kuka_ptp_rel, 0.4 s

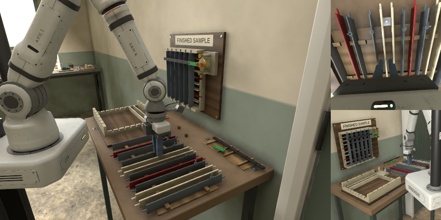R joints 0 29 127 0 24 -27, 470 1 43, 0 0 -100, 45 -89 0, 15. Torso joints 518. Base. Camera 493 -622 423, 1 94 -34, 100 -2 -3

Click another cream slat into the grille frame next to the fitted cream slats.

PTP_REL {A1 -0.14, A2 2.47, A3 0.18, A4 0.05, A5 -2.64, A6 0.09}
